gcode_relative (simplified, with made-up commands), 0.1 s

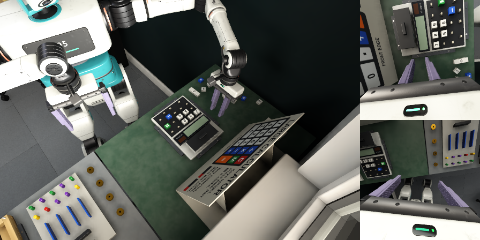R 373 8 254, 0 0 -100, 0 -100 0, 128. L 418 464 71, 5 -18 -98, -96 -29 0, 35. Base. Camera 874 121 905, -49 19 -85, 41 91 -3

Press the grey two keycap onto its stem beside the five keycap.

T2 G91 G1 X4.9 Y26.6 Z-0.1 A1.2 B0.7 C0.1 S35.2
